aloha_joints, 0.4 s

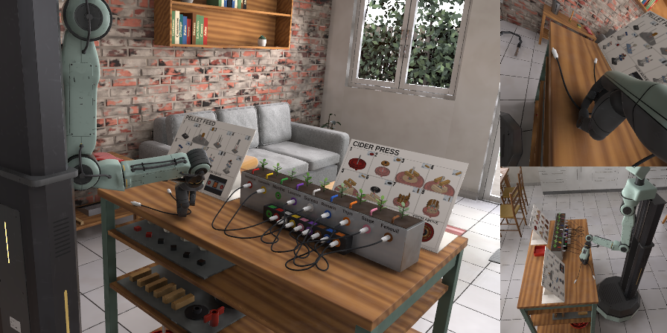R joints 33 -10 106 37 -92 -76, 399 -54 853, -5 5 -100, 69 73 1, 0, tips 22 48 130, 25 63 131, 8 54 76, -13 52 68. Torso joints 772. Base. Camera -738 -1023 1468, 82 50 -28, 54 -84 5
[0.578, -0.176, 1.856, 0.653, -1.603, -1.319, 0.00, 0.022, 0.048, 0.130, 0.025, 0.063, 0.131, 0.008, 0.054, 0.076, -0.013, 0.052, 0.068, 0.772, 0.000, 0.000, 0.000]

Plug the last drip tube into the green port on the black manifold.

[0.579, -0.177, 1.855, 0.649, -1.601, -1.322, 0.00, 0.025, 0.068, 0.117, 0.029, 0.045, 0.119, 0.008, 0.054, 0.076, -0.013, 0.052, 0.068, 0.772, 0.000, 0.000, 0.000]
